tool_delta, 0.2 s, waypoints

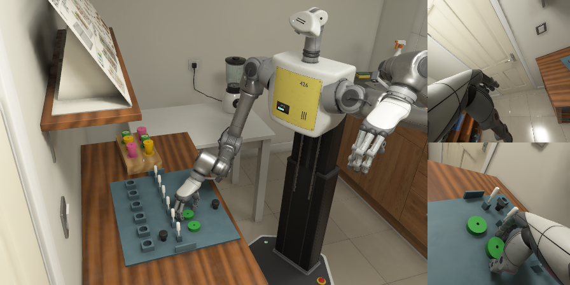R -84 1013 1195, 0 100 0, -75 0 -66, 53, tips 13 16 134, 25 85 135, 7 86 135, -11 44 71. L 386 475 785, 0 100 0, 73 0 68, 104, tips 9 10 133, 25 -112 135, 7 -113 135, -11 -113 131. Base. Camera 1901, 1 49 87, 100 -2 0

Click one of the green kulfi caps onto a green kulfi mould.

R500500501500500500491t500503500i500499500m500497500r500499499 L501500500500500500500 B500500500
